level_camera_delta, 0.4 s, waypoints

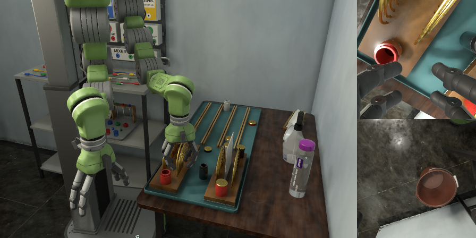R -210 544 644, 0 100 0, 61 0 79, 126, tips 18 -74 147, 18 74 147, -18 74 147, -18 -74 147. L 1 585 844, 0 100 0, 97 0 22, 32, tips 19 24 146, 18 -24 147, -18 -24 147, -18 24 147. Base. Camera 698, 0 45 89, 100 1 0

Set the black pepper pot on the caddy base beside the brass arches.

R500500500i500500500m500500500 L548506514500449500499t500500500i500500500m500500500r500500500 B500500500
